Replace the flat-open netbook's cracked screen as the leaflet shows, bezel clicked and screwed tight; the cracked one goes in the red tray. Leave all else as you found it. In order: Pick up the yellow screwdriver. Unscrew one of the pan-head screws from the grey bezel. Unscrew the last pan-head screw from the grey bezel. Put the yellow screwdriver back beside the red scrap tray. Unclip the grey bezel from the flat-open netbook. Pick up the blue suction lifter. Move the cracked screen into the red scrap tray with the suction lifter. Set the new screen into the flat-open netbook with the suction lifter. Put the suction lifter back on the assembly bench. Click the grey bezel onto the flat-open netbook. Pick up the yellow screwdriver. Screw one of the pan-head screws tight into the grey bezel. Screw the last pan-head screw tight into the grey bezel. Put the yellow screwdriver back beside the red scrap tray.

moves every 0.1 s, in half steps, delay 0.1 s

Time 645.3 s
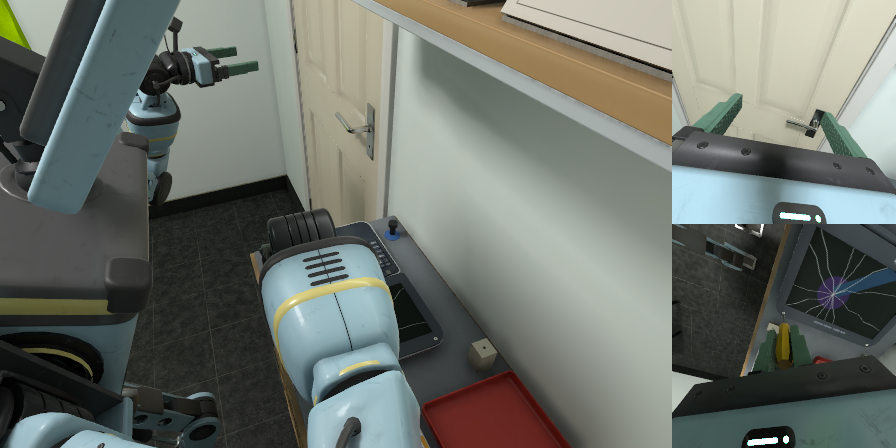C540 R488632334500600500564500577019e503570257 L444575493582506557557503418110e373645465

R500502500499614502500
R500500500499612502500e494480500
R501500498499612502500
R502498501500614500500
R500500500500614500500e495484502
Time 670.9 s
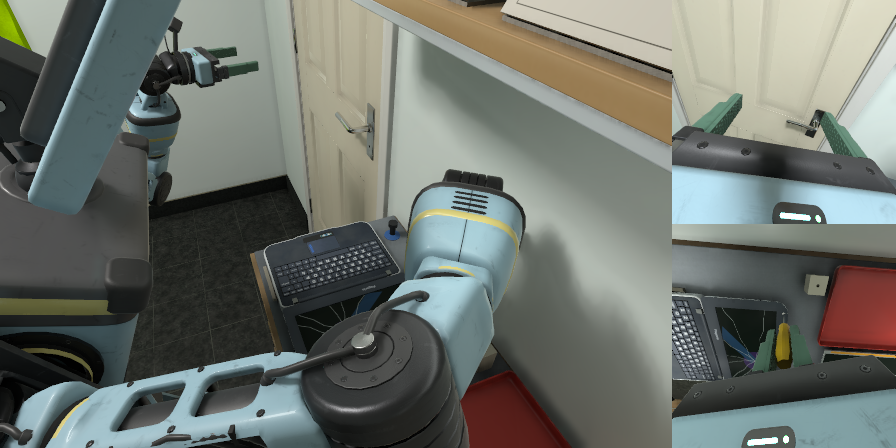C540 R539633353500600500562500422019e507567282 L444575493582506557557503418110e373645465

R499500497499614502500
R498504499499612502500
R498502499499614502500e492480505
R498502499501614503500
R498502499499604502500
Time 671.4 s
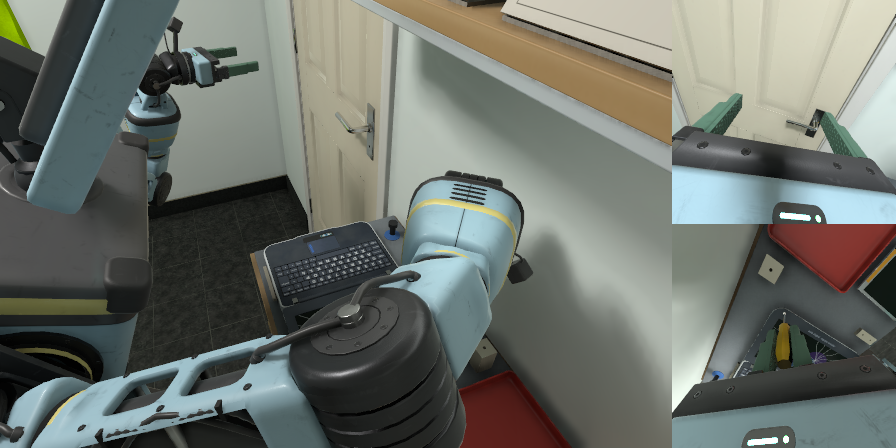C540 R539633352500600500460500408019e505562284 L444575493582506557557503418110e373645465

R498502499500566500500
R500502500500524500500
hold
hold
R500504500
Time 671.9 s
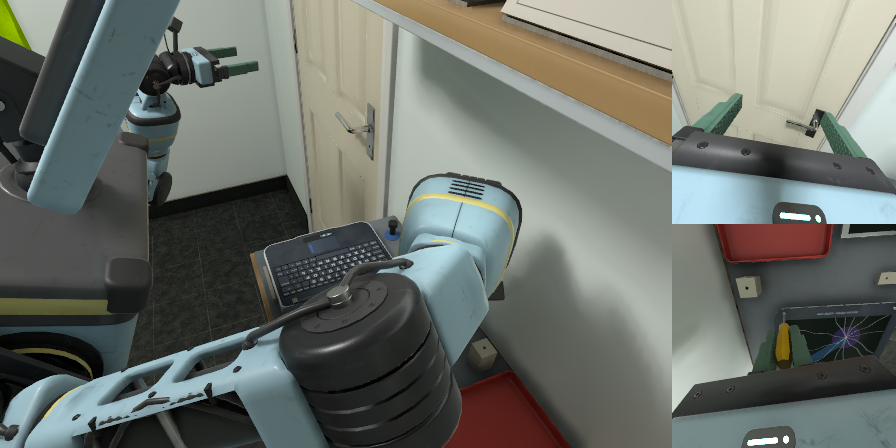C540 R538634352500600500414500448019e504560284 L444575493582506557557503418110e373645465

R500508500
hold
hold
hold
R500502500501452498500
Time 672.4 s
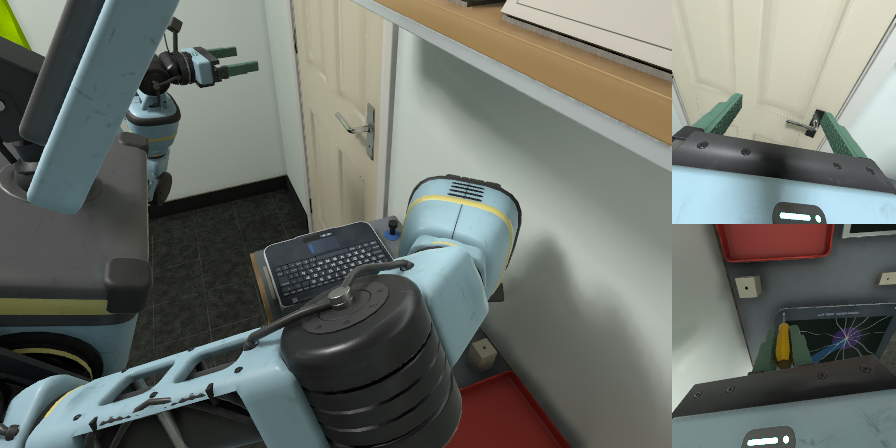C540 R538635352500600500415500448019e504560284 L444575493582506557557503418110e373645465

R502502501501404498500e506514496
R502502501501388498500
R502502501499386497500
R502502501499384497500
R502502501501384498500
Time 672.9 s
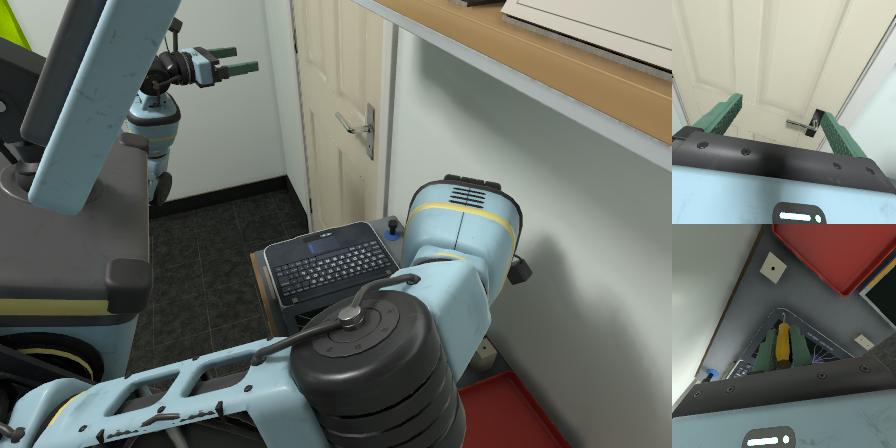C540 R538635352500600500476500403019e506564283 L444575493582506557557503418110e373645465

R502502501501386498500e504512495
R502502501501386498500
R501502503501386498500
R501502503501386498500
R501502503501384498500
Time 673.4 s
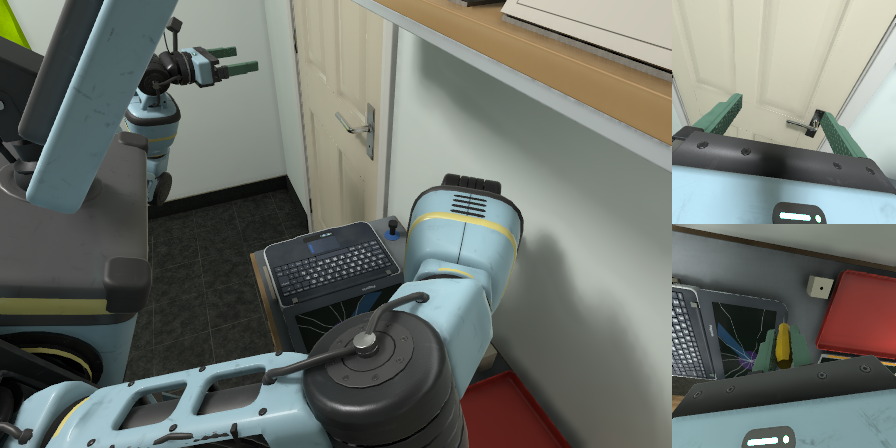C540 R538635353499600500575500434019e507568282 L444575493582506557557503418110e373645465

R501502503501386498500e503510499
R499502502503386497500
R499502502503386497500
R499502502501386498500
R499502502501386498500e503510499
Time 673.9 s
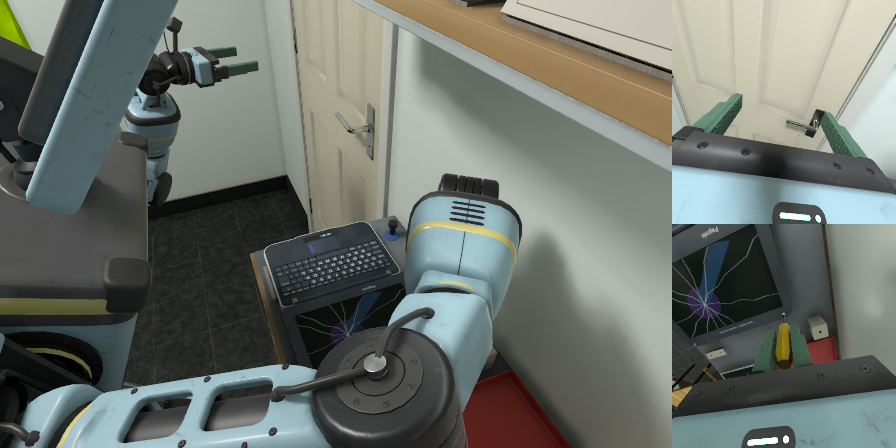C540 R538635353500600500593500537019e508572281 L444575493582506557557503418110e373645465

R500502500503386499500
R500502500503384499500
R500502500501384498500
R498502499501386498500e501506496
R498502499501386498500
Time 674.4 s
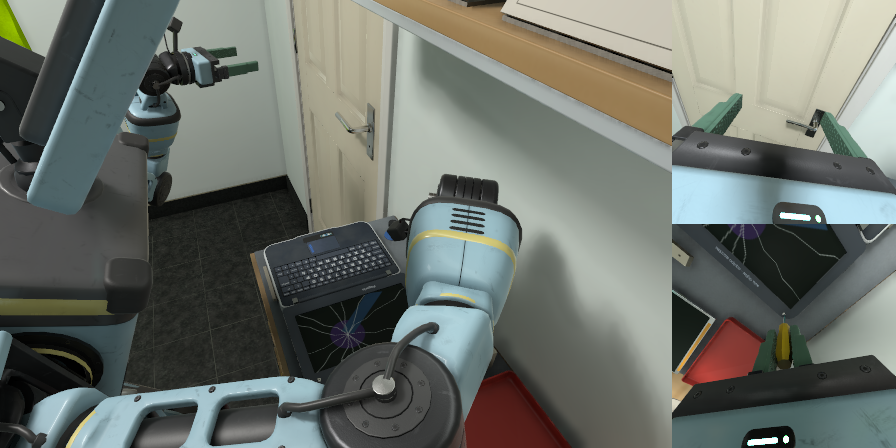C540 R538635353500600500510500599019e509576280 L444575493582506557557503418110e373645465

R498502499500396500500
R500494500500440500500
R500488500499492502500
R499488502499550502500
R499494502500594500500e497486501
